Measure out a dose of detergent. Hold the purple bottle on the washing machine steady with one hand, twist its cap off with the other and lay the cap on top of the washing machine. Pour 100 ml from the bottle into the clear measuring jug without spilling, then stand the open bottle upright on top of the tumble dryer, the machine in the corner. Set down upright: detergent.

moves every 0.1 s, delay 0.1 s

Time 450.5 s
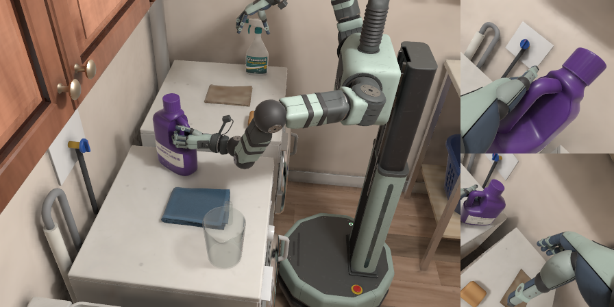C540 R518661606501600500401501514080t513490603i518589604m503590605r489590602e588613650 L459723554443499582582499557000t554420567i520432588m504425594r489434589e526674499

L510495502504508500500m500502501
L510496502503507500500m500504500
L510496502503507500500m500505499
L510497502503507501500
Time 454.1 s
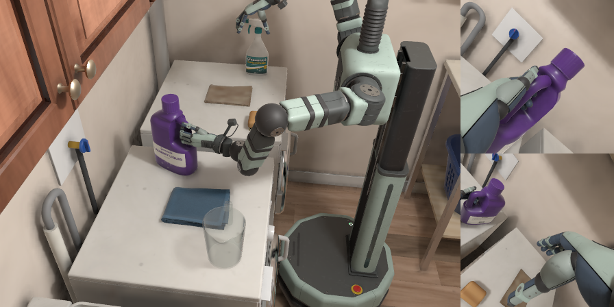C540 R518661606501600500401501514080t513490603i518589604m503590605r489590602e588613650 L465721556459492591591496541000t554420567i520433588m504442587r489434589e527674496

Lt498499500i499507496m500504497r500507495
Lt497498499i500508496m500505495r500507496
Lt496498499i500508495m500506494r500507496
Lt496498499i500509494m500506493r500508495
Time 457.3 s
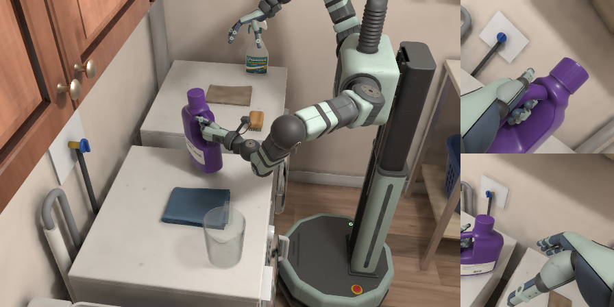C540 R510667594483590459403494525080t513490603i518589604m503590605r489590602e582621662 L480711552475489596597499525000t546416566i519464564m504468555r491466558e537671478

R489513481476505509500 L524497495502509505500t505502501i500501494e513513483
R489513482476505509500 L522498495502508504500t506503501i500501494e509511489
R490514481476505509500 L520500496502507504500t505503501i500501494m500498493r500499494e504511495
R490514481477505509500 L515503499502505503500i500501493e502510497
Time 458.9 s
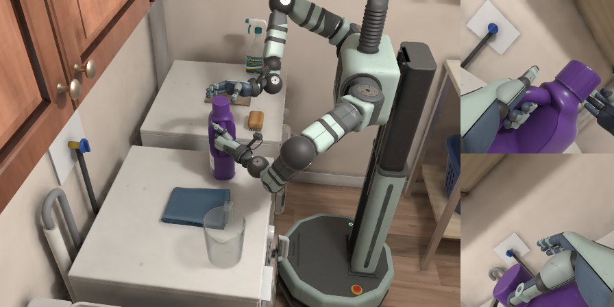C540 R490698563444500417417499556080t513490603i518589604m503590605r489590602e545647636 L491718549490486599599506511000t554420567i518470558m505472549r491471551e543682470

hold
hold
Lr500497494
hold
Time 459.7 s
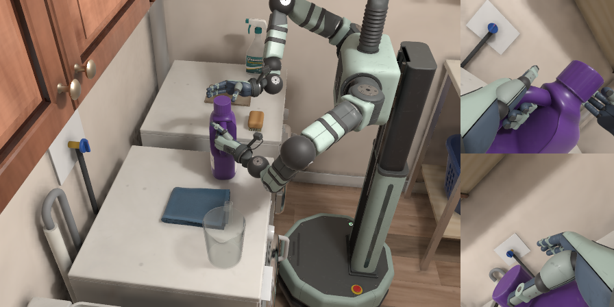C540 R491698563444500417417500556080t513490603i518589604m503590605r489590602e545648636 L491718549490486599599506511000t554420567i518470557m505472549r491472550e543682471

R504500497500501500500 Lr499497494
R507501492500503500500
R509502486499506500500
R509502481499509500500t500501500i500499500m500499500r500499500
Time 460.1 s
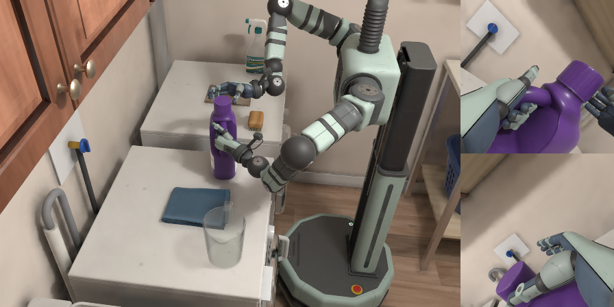C540 R492698560441500419419500559080t513490603i518589604m503590605r489590602e544651637 L492718549490486599599506511000t554420567i518470557m505472549r491472550e543682471

R503501479500510500500t500505501i500497501m500498500 Lr499497494
R496501480500511500500t500501500i500499500m500499500r500499500
R491500483500511501500t500501500i500499500m500498500r500498500
R490500485500510501500
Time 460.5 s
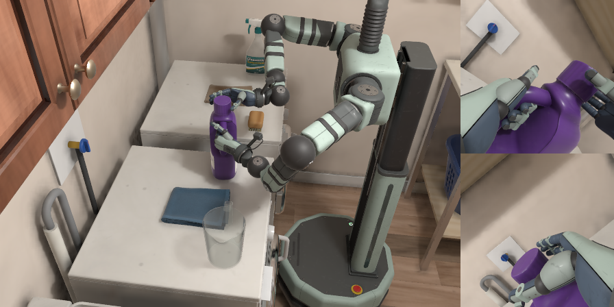C540 R491699552430500429429500570080t513492604i518587605m503588605r490589602e539669635 L491718549490486599599506511000t554420567i518470557m505472549r490473549e543682471

R493500489500507500500 Lr500497494
R496500494500504500500
R499499498500502500500
hold
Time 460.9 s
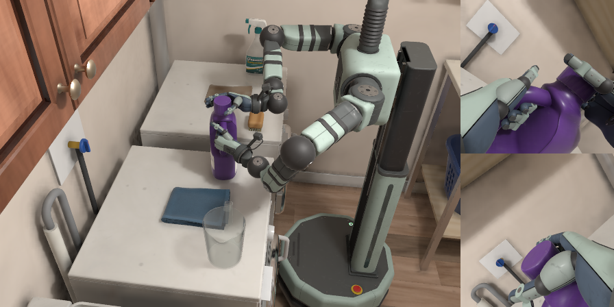C540 R488699548423500436436500577080t513492604i518587605m503587605r490587602e537676628 L491718549490486599599506511000t555420567i518471557m505472549r491473549e543682471

hold
Rt500505501i500496501m500498500r500499500
Rt500508501i500493501m500495500r500495500
Rm500495500 Lr499497494
Rt500505500i500495500m500495500r500495500
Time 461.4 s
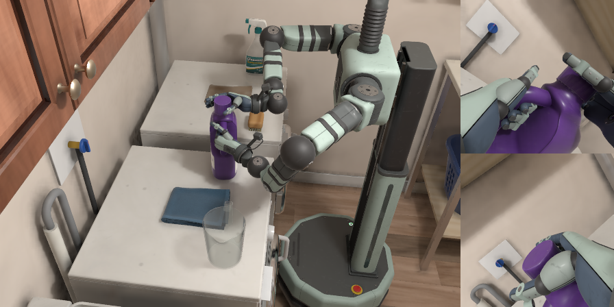C540 R488699548423500436436500577075t513496604i518583605m503585605r490586602e537677627 L492718549490486598599506511000t555420567i518471557m505472548r491473548e543682471

Rt500504500i500496500m500495500r500495500
Rt500504500i500496500m500495500r500495500
Rt500505500i500496500m500495500r500495500
Rt500505500i500496500m500495500r500495500 Lr499496494
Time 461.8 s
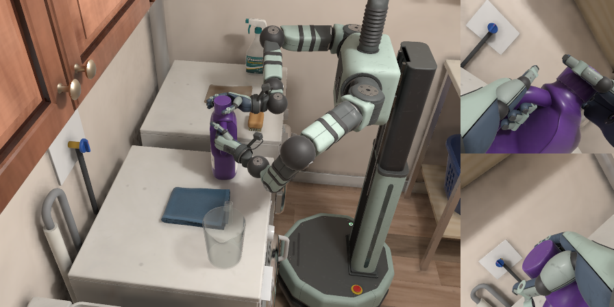C540 R488699548423500436436500577063t513502605i518577606m503579605r490579602e537677627 L492718549490486599599506511000t555420567i518471556m505472548r491473548e543682471

Rt500504500i500496500m500495500r500495500
Rt500504500i500496500m500495500r500495500
Rt500504500i500496500m500495500r500495500
Rt500504500i500496500m500495500r500495500
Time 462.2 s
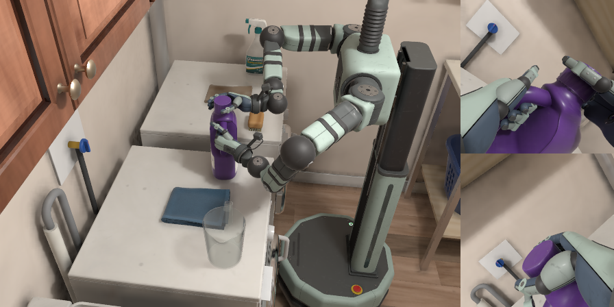C540 R488699548423500436436500577052t513507605i518572606m504573605r490573602e537677627 L492718549490486599599506511000t555420567i518471556m505472548r490473548e543682471

Rt500504500i500496500m500495500r500495500
Rt500504500i500496500m500495500r500495500
Rt500499500i500500499m500495500r500495500
Ri500501500m500495500r500495500
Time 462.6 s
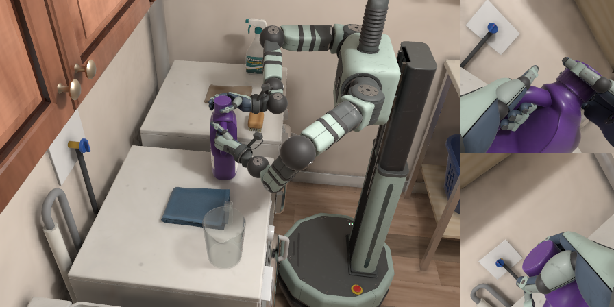C540 R488699548423500436436500577044t513511605i517568606m504567605r490567602e537677627 L492718549490486599599506511000t555420567i518471556m505472548r490473548e543682471

Rm500495500r500495500
Rm500495500r500495500
Rm500495500r500495500
Rm500495500r500501500
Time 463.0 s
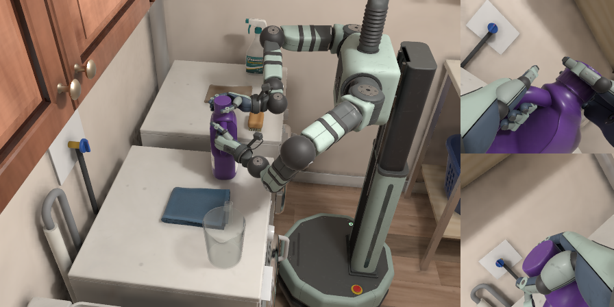C540 R488699548423500436436500577043t513509605i518569605m504561605r490561602e537677627 L492718549490486599599506511000t555420567i518471556m505472548r490473548e543682471

Rm500495500r500501500
Rm500495500
Rt500502500m500499500r500499500
Rt501523496i500488498m500495497r500497499
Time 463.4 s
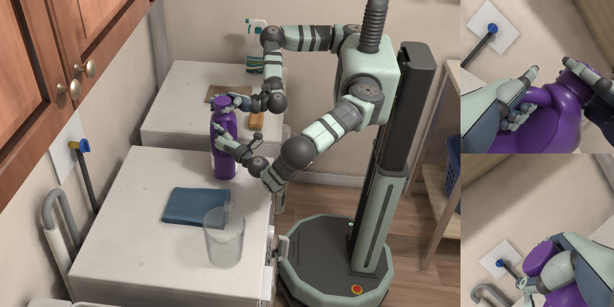C540 R488699548423500436436500577041t513509605i518569606m504556606r490562602e537677627 L492718549490486599599506511000t555420567i518471556m505472548r490473548e543682471

Rt504543486i500476495m500489495r500494498
Rt506551474i499470490m500483492r500491498
Rt505545477i499474492m501482492r501491498
Rt505542479r501490498
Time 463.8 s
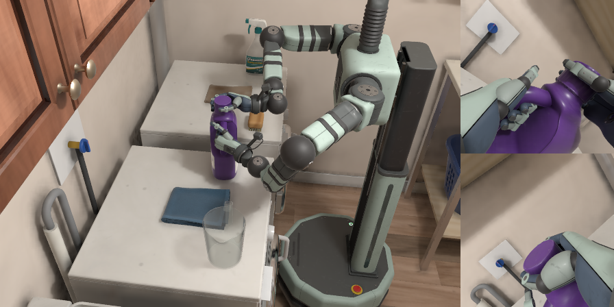C540 R488699548423500436436500577025t513520602i516561603m503555604r489560602e537677627 L492718550490486599599506511000t555420567i518471556m505473548r490473548e543682471

R502499501t505541480i501478494m501483492
hold
hold
R502500501
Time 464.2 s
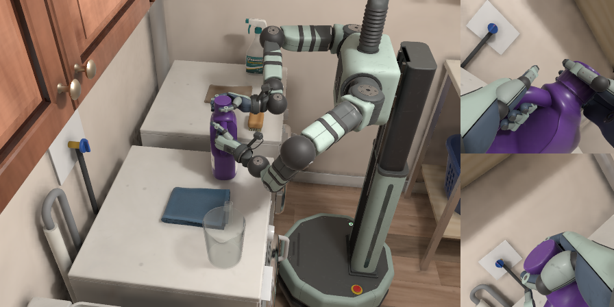C540 R487699548423500436436499577025t514519602i517560603m502554604r490559601e537677627 L492718549490486599599506511000t555420567i518471556m505473548r490473548e543682471

R502501501
R503502501500497500500
R503503501500495499500
R503503500500492499500
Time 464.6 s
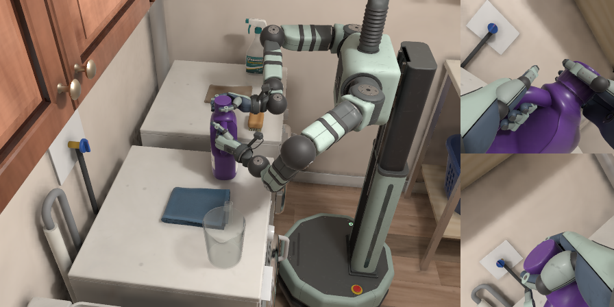C540 R488700548424500435435499576025t514519602i518560603m502554604r490559601e537676627 L492718550490486599599506511000t555420567i518471557m505473548r490473548e543682471

R503503500500488499500
R503503499499484499500
R504503498499482499500
R506503497500480499500t503542479i499479495
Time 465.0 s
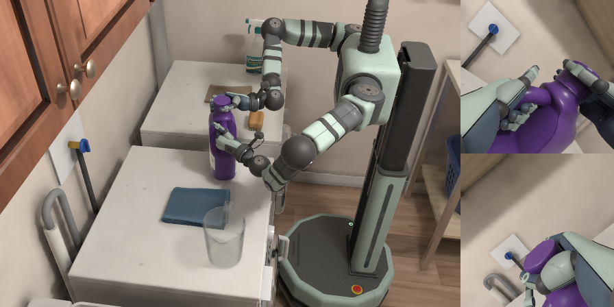C540 R487700548434499425425499566025t514519602i518560603m502554604r490559601e538671630 L492718550489487598599506512000t555420567i518470558m505473549r490473548e543682471

R508503497500477499500
R509503498500476498500e514453485 Lt499499500
R509504499501476497500
R508504499501476497500
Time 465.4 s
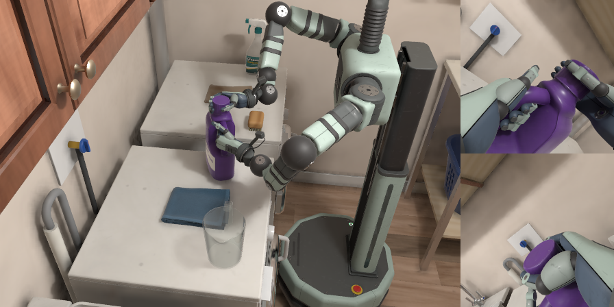C540 R488699546455498411411498545025t514519602i517560603m502554604r490559602e542655628 L492718550487487598599505514000t555421567i518471558m505473550r490473548e543682470

R508504499501475497500
R508505499501475497500
R508505500500474498500t503542480m502483491r500490497
R508504501500473498500 Lr500496494
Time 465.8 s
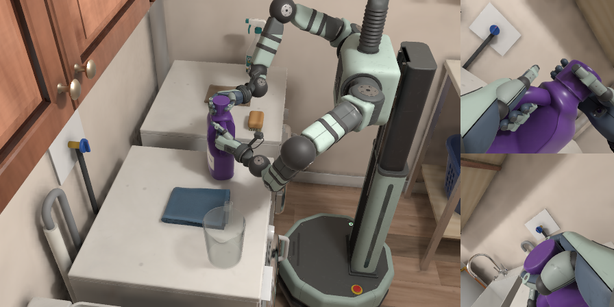C540 R490699545484500401401499516024t514520602i517560603m502553604r490558601e545648622 L491718549488486598599506513000t556420567i518471557m505473549r490474547e543683470

R506503501500472499500 Lr500496494
R505503500501470499500
R505503501501469499500
R505503501501468499500
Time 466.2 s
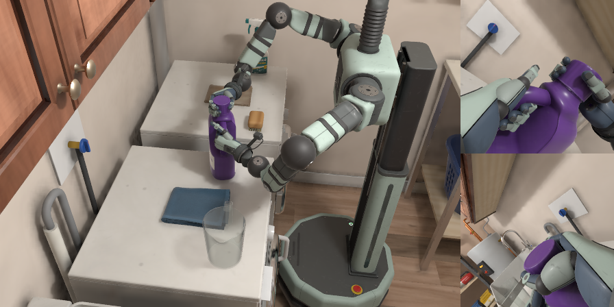C540 R493699546525499403403499475024t514519602i517560603m501553603r489557601e542655625 L492718549490486598599506511000t556420567i518471557m505473549r490474546e543683471

R506502501501469499500
R505503501501476500500e493550506
R504503501501484500500e494544504
R504502501501488500500e497540499
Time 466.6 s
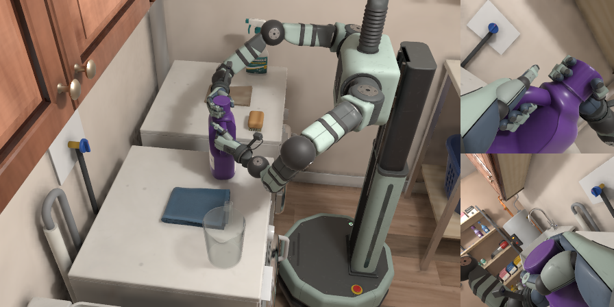C540 R496699546559499419419499441024t514519602i517560603m501553603r489557601e538671627 L491718549490485598599505511000t556420567i518471557m505473549r490474546e543683470

R504502500500488500500e500547493
R505501498500488500500
R502502500501490500500t501542480
R503503502501489500500
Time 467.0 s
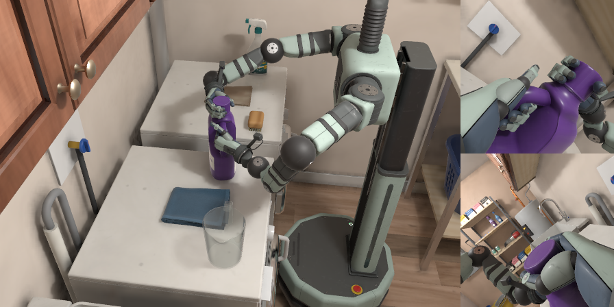C540 R496699546571500430430499429024t514519602i517560603m501552603r489557601e538688625 L491718549490485598599506511000t556420567i518471556m505473549r490474546e543683470

R504503504501487500500
R506502504500487500500
R506502502500489500500
R505502501500493500500
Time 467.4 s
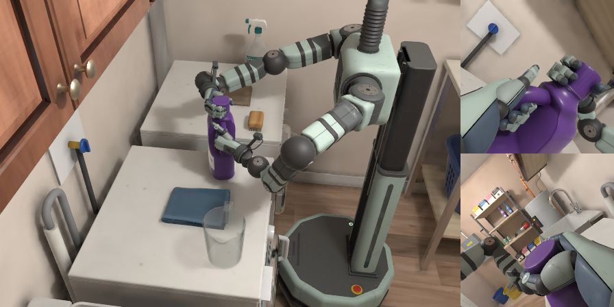C540 R496699548581500442442500419024t514519602i517560603m501552603r489557601e540697618 L491718549490485598599506511000t556420567i518471557m505473549r490474546e543683471

Rt500542480m503484492
hold
hold
Rt501538484i500481496m501486494 L502498501
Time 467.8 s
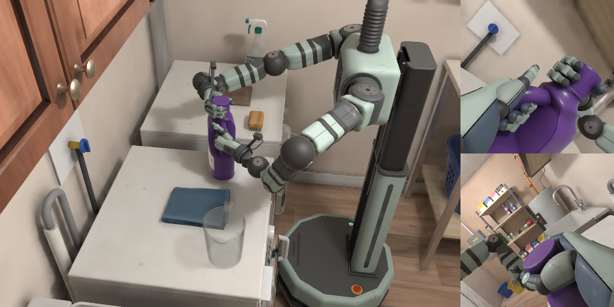C540 R497699548583500445445500417024t514519602i517560603m504553603r490557601e540696616 L491718549490485598599506511000t556420567i518471557m505473549r490474546e543683471

Rt498519495i500491499m500493497r500497499
R505500500t499500500i499500500m499500500r499500500
Rt499500500i499500500r500501500
Ri500501500m500501500
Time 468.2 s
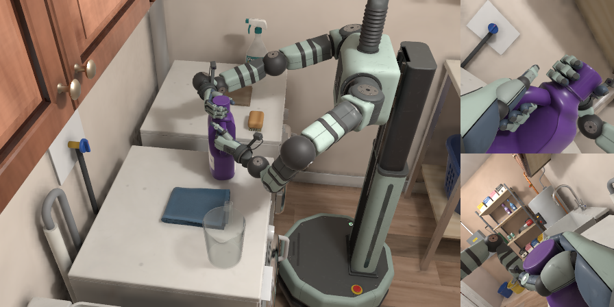C540 R497699548583500445445500417029t514515602i517561603m503553604r489557601e540696616 L491718549490486598599506511000t556420567i518471557m505473549r490474546e543683471

Rt499502500r500501500
Rt499502500i500502500m500502500r500502500
Rt499498500i500506501m500508500r500507500
Rt498493501i500513501m500518500r500512501
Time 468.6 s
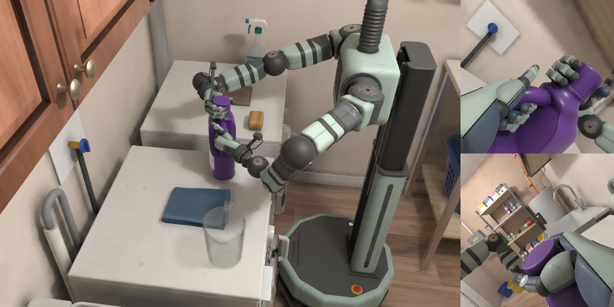C540 R497699548584500445445500416033t515514603i517563603m503555604r489559601e540696617 L491718549490485598599506511000t556420567i518471556m505473549r490474546e543683471

Rt497488502i500515502m500519501r500514501
Rt497484501i500514501m500516501r500514501 Lr500496494
Rt498485500m500510501r500511500
Rt499492499i500503500
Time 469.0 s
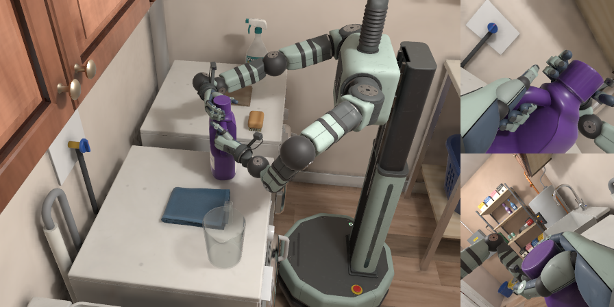C540 R497700548584500445445500416066t512499604i517580605m503576605r489576602e540697616 L492718549490486598599506511000t556420567i518471556m505473549r491474545e543682471

Rt501501500
Rt501505501i500498500m500501500
hold
R503498501
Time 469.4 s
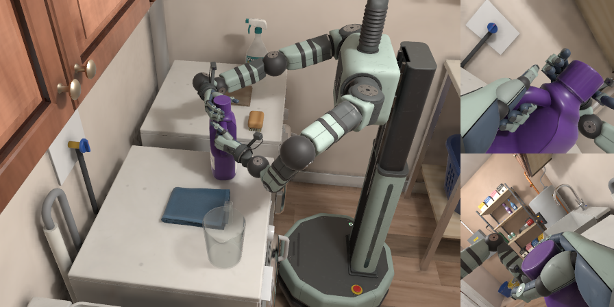C540 R497700548584500445445500416070t512497604i517581605m503579605r489580602e540697616 L492718549490486599599506511000t556420567i518471556m505473549r491474545e543682471

hold
R503497501
R502498501500504501500
R501498501500510501500
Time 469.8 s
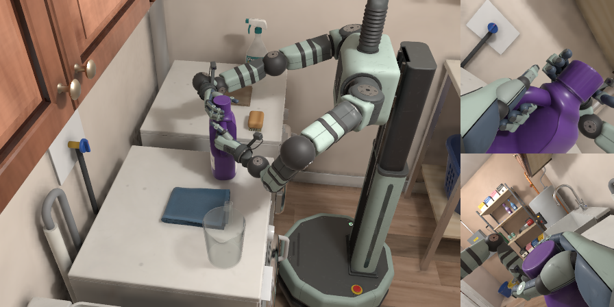C540 R497699548583500445445500417068t512499605i517580605m503579605r489580602e540696616 L491718549490486598599506511000t556420567i518471556m505473549r491474545e543682471

R500498501500514500500t501501500e496492522
R502497501500514500500e494477525
R502498502499514500500
R501499503499515500500
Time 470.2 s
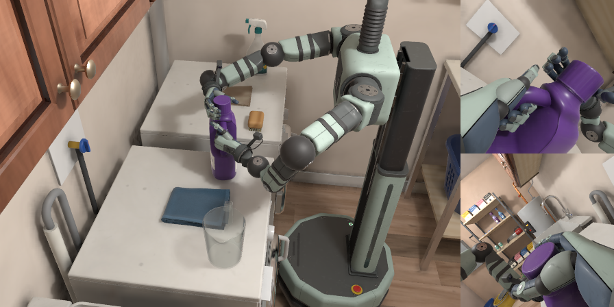C540 R496699547572501430430500428068t513499605i517580605m503579605r489580602e538691625 L491718550490486598599506511000t556420567i518471556m505473549r491474545e543682471

R499500503500516499500
R498500502500519499500
R499500501500524500500t499500500
R499499501500528500500
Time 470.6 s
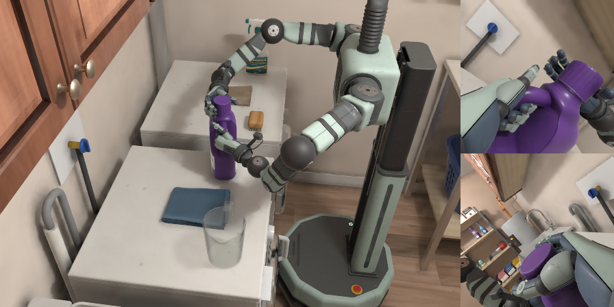C540 R494699548552499415415500448067t513499605i517580605m503579605r489580602e538672631 L492718549490486598599506511000t556420567i518471556m505473549r491474545e543682471

R500500501500532500500
R501500500500537500500
R501500500501541500500
R501500500501542500500
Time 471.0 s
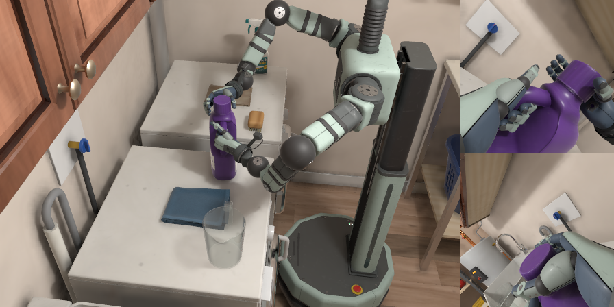C540 R491699547505500400400500495068t512499605i517580605m503579605r489580602e542655633 L492718550490486598599506511000t556420567i518471556m505473549r491474545e543682471

R501500501500540500500
R501500500499538500500
R500498499499537501500
R498497502499538501500
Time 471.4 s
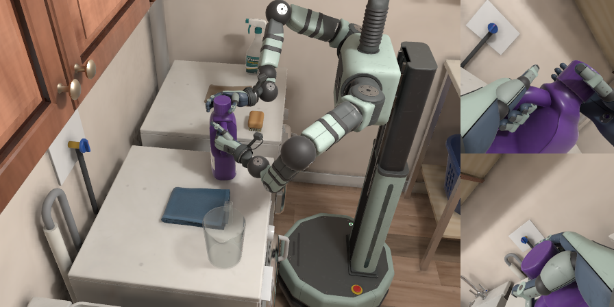C540 R489699547450500413413500550068t512499605i517580605m503579605r489580602e542654631 L492718549490486598599506511000t556420567i518471556m505473549r491474545e543682471

R497499503500534500500
R499500501500525500500
R500499500500515500500t500503500i500496500m500497500r500496500 L502498499
Rt500504500i500494500m500495500r500494500
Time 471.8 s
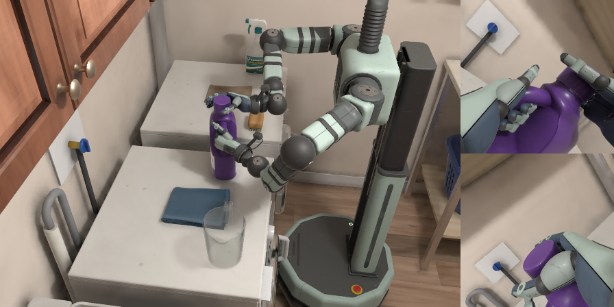C540 R487699548419500442442500581067t512499605i517580605m503579605r489580602e537679626 L491718549490486598599506511000t556420567i518471556m505473548r491474545e543682471

Rt500504500i500494500r500494500
Rt500504500i500494500m500495500r500494500
Rt500504500i500494500m500495500r500494500
Rt500504500i500494500m500495500r500495500
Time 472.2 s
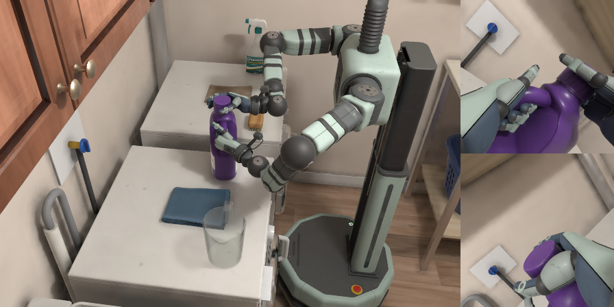C540 R487699549417500444444500583056t512504605i517572605m503573605r489573602e537681625 L492718550490486599599506511000t556420566i518471556m505473548r491474545e543682471

Rt500504500i500495500m500495500r500495500
R502499500500501500500t500504500i500495500m500495500r500495500
Rt500504500i500495500m500495500r500495500
Rt500504500i501500500m500495500r500495500
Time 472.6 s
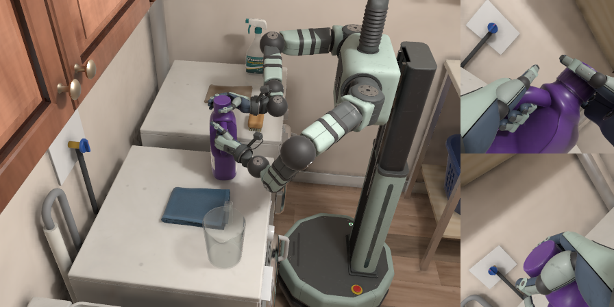C540 R487699548417500445445500583045t512509605i517566605m503567605r489566602e537681624 L492718549490486598599506511000t556420566i518471556m505473548r491474545e543682471

Rt500499500i500501500m500495500r500495500
Rt500499500m500495500r500495500
Rm500495500r500495500
Rm500495500r500496500
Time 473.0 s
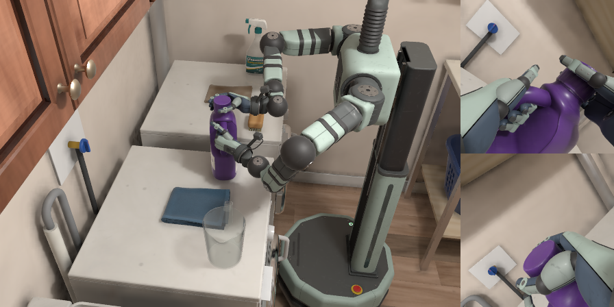C540 R487699548417500445445500583043t512509605i517566605m503561605r489561602e537681624 L492718549490486598599506511000t556420566i518471556m505473548r491474545e543682471

Rm500495500r500501500
Rm500495500
Rm500495500
Rm500494500
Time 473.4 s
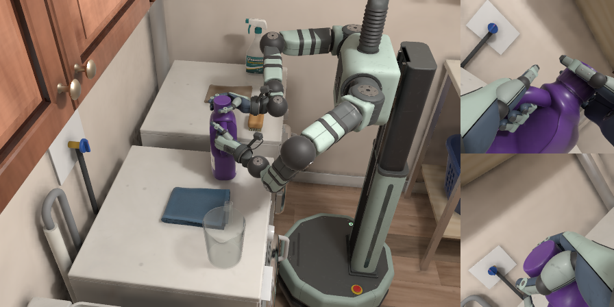C540 R487699548417500445445500583040t512508605i517566605m503555606r489561602e537681624 L492718549490486598599506511000t556420566i518471556m505473548r491474545e543682471

Rt501510499i500496500m500498499r500499500
Rt502532492i500483497m500493496r500496499
Rt505549480i500473492m500487493r501493499
Rt506549476i500471490m501484492r501492498
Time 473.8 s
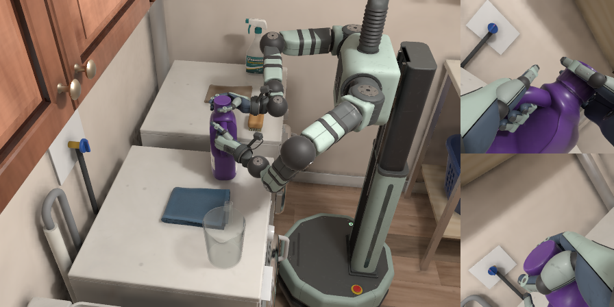C540 R487699548417500445445500583029t513516603i517562604m503553605r489560602e537681624 L492718549490486598599506511000t556420567i518471556m505473548r491474545e543683471

R502499501500497500500t505543479m501484492r501491498
R502498501500493500500i498476492
R502497501500487501500t503541481i495477493
R503497501501480501500
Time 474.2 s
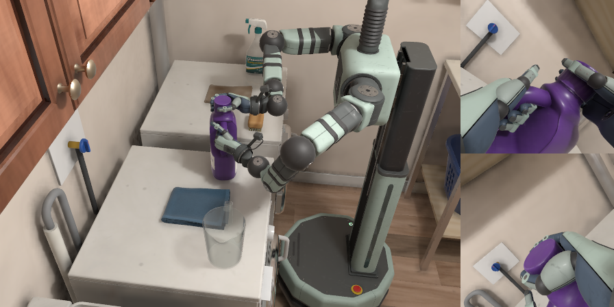C540 R487699548421500439439501579022t514520601i520558603m504552603r490558601e537680625 L492718549490486598599506511000t556420567i518471556m505473548r491474545e543683471

R504498500501473501500
R505499499500468500500e512436506
R504500499500466499500
R503500500501466499500e516454480
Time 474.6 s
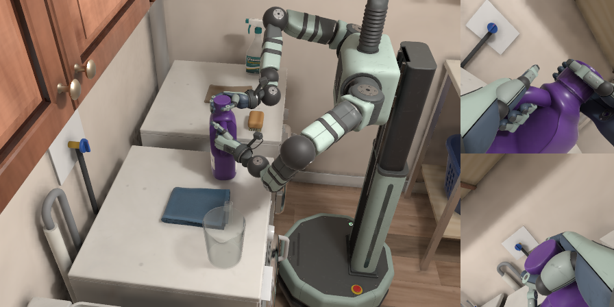C540 R488699546451499413413500549023t514520602i517559603m503551603r490557601e540661631 L492718550490486599599506511000t556420567i518471556m505473548r491474545e543682471

R503499500501466499500
R503499501500465500500
R503499503499464501500
R503498504499465501500m501486494r501492498
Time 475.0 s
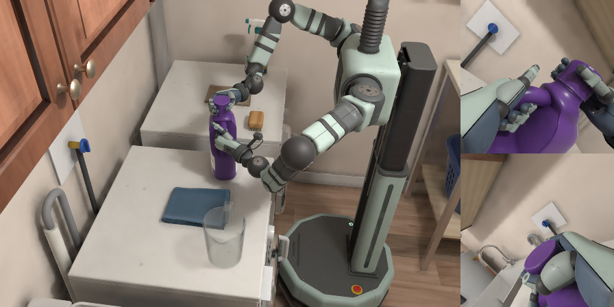C540 R491699545498500400400500502023t514520602i516559603m503551603r490557601e544649626 L491718549490486598599506511000t556420567i518471556m505473549r491474545e543682471

R503498503500465500500
R503498501500465501500
R503498501500469501500e488554506
R502498502500478501500
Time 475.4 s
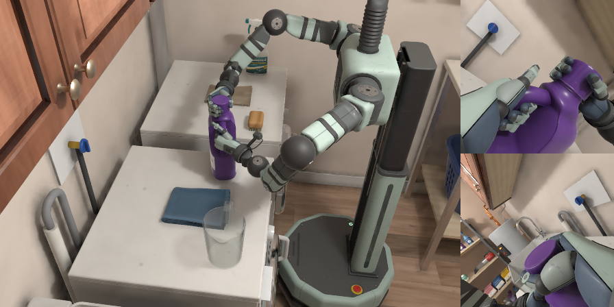C540 R494699546547500412412501453023t515519602i516559603m505551603r490557601e540662628 L491718549490486598599505511000t556420567i518471556m505473549r491474545e543682471

R501498503499485501500
R502497501499487501500e498547494
R502497500499487501500t502541481r500492498
R501497502499488501500e505554480
